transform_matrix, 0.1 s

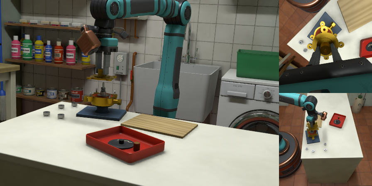R 542 -7 171, 1 0 -100, 22 98 0, 32. Camera 1495 763 351, -83 -52 -21, -54 84 6
matrix: -0.976 0.218 0.006 0.542 0.218 0.976 -0.001 -0.007 -0.007 0.000 -1.000 0.171; gripper: 0.032

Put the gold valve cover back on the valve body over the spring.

matrix: -0.976 0.219 0.001 0.530 0.219 0.976 -0.003 -0.010 -0.002 -0.002 -1.000 0.163; gripper: 0.000
